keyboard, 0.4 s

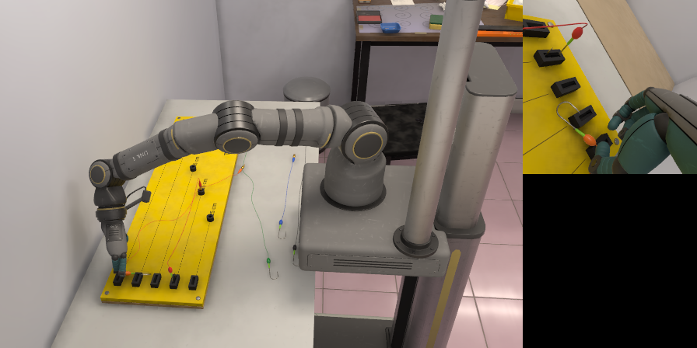R -346 883 778, -8 100 -1, 17 0 -99, 9, tips 14 24 91, 15 55 92, 5 36 62. Base. Camera 935, -3 63 78, 100 4 0

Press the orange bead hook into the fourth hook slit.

> d1 f8 s1 q1 j1
